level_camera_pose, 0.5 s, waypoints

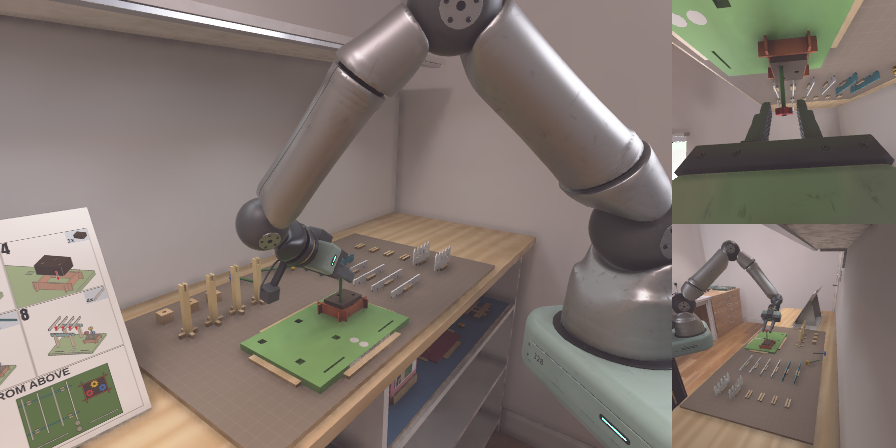R 7 292 699, 50 60 62, -78 0 63, 32. Base. Camera 1202, 0 27 96, 100 0 0
R502573425550560562422500563032 B500500500

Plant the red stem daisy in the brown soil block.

R502568425550560562422500563032
